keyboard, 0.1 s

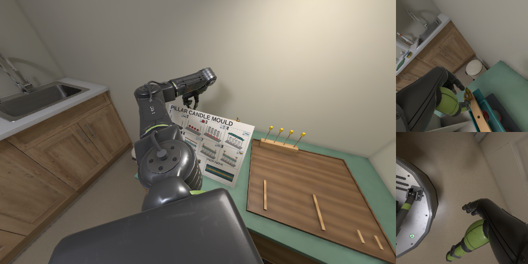R 196 990 -373, -74 67 1, 67 74 -8, 96, tips 15 -12 123, 21 106 124, 4 106 125, -13 107 122, -28 104 102. L -39 416 686, 1 100 0, 89 -1 -46, 13, tips 15 -27 124, 16 -67 126, 6 -43 74, -10 -41 66, -22 -40 59. Base. Head 73 42. Camera 1428, 0 67 74, 100 0 0

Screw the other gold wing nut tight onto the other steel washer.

L> f4 x6
